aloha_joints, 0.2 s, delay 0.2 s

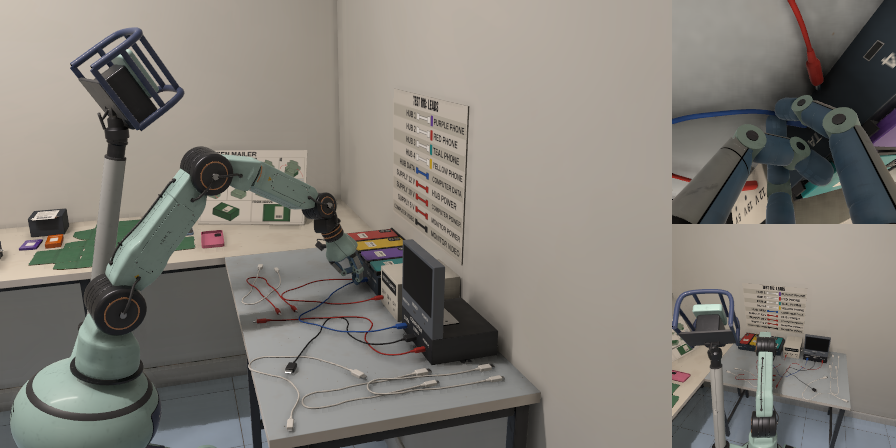R joints -20 22 86 -20 37 32, 610 174 27, 41 0 -91, 91 1 41, 14, tips 0 28 101, 7 -4 144, -8 -4 144. Torso joints 74. Base. Camera 171 -1407 710, 22 93 -30, 97 -24 -2
[-0.345, 0.385, 1.508, -0.351, 0.649, 0.551, 0.10, 0.000, 0.028, 0.101, 0.007, -0.004, 0.144, -0.008, -0.004, 0.144, 0.074, 0.000, 0.000, 0.000]

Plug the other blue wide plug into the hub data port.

[-0.337, 0.414, 1.455, -0.336, 0.665, 0.528, 0.10, 0.000, 0.028, 0.103, -0.001, 0.010, 0.144, 0.002, 0.009, 0.143, 0.074, 0.000, 0.000, 0.000]
